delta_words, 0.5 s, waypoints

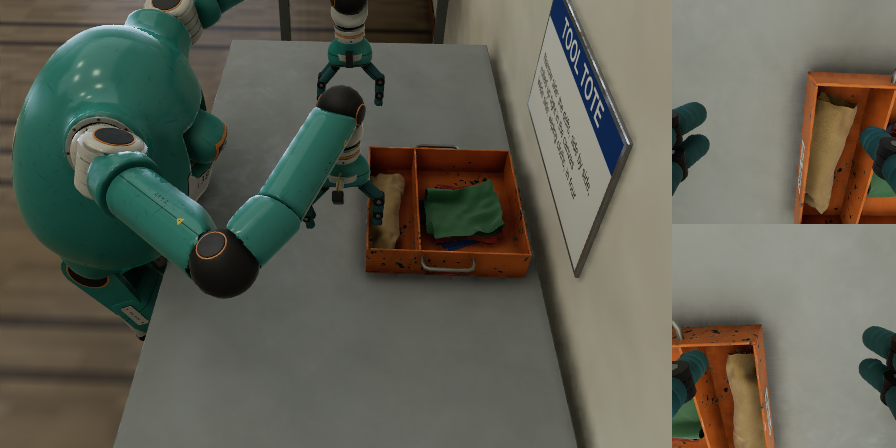R 13 824 828, 3 100 1, -100 3 5, 100, tips 0 -59 146, 12 58 147, -12 58 147. L 31 823 1186, 3 100 -2, 100 -3 -5, 100, tips 0 59 145, 12 -57 147, -12 -58 147. Base. Camera 1022, 0 71 70, 100 0 0

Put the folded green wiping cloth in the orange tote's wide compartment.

R left 30 up 2 near 26 tipnear 1 tipleft 2 close 1t500501500i500500501m500500500 L left 28 up 2 away 20 tipaway 1 tipleft 2 open 1t500500500i500500500m500500500 B500500500
